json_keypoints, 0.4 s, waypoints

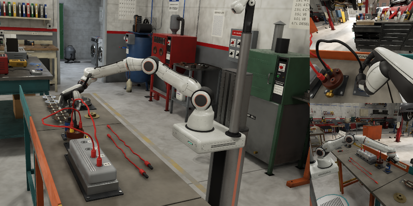R 740 -364 1034, 10 56 -82, 98 -18 0, 2, tips 24 49 154, 26 81 157, 9 64 89, -15 61 80, -31 59 72. Base. Camera 1099 1468 1622, -43 -86 -26, -90 43 6
{"arm": {"points": [727.3, -431.2, 1132.2, 728.9, -361.6, 1033.9, 750.4, -365.6, 1033.8], "thumb": [24.1, 49.2, 154.4], "index": [25.7, 80.8, 157.0], "middle": [9.0, 64.1, 88.9], "ring": [-14.7, 61.1, 79.6], "little": [-31.3, 59.1, 72.5]}, "base": [0.0, 0.0, 0.000]}

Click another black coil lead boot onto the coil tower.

{"arm": {"points": [727.2, -430.9, 1124.2, 729.7, -361.4, 1025.9, 749.4, -365.1, 1025.8], "thumb": [28.8, 76.5, 139.3], "index": [31.9, 54.2, 139.3], "middle": [9.0, 64.2, 88.8], "ring": [-15.0, 61.6, 79.2], "little": [-30.2, 59.0, 73.0]}}
